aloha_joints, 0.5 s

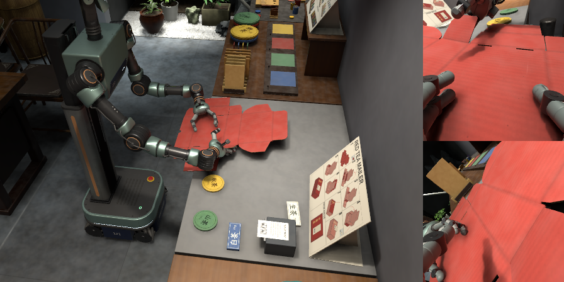R joints 37 9 48 82 -80 38, 655 -111 859, 25 93 -28, 69 -37 -62, 93, tips 0 -54 146, 12 58 145, -12 53 147. L joints 7 -1 86 70 -71 -5, 535 19 820, 33 -90 -29, -93 -27 -24, 90, tips 0 54 145, 12 -53 147, -12 -53 147. Torso joints 667. Base. Camera 794 -1454 2054, -11 74 -67, 99 14 -1
[0.122, -0.022, 1.503, 1.222, -1.245, -0.096, 0.71, 0.000, 0.054, 0.145, 0.012, -0.053, 0.147, -0.012, -0.053, 0.147, 0.648, 0.162, 0.831, 1.431, -1.399, 0.655, 0.74, 0.000, -0.054, 0.146, 0.012, 0.058, 0.145, -0.012, 0.053, 0.147, 0.667, 0.000, 0.000, 0.000]

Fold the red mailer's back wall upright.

[0.185, -0.020, 1.435, 1.160, -1.325, 0.109, 0.71, 0.000, 0.055, 0.145, 0.012, -0.053, 0.147, -0.012, -0.052, 0.147, 0.633, 0.146, 0.832, 1.441, -1.380, 0.594, 0.64, 0.000, -0.054, 0.146, 0.012, 0.047, 0.147, -0.012, 0.053, 0.147, 0.666, 0.000, 0.000, 0.000]
